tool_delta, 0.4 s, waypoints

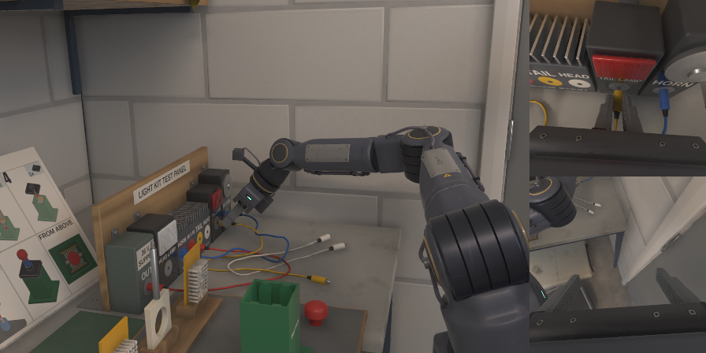R 570 153 1039, -50 78 38, 47 -13 87, 110. L -95 449 1240, -64 74 19, 29 0 96, 12. Base. Camera 1318, -1 27 96, 100 2 0

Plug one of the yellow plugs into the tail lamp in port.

R499500499 L511500509500500500488 B500500500
